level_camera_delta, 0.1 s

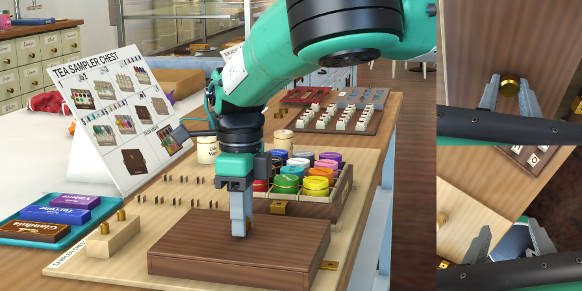R 339 220 1658, 0 100 0, 89 0 45, 55. L 25 384 965, 0 100 0, 31 0 95, 28. Base. Camera 451, -1 26 97, 100 3 0

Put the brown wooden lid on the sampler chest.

R500500500500500500500 L500492500500500500491 B500500500
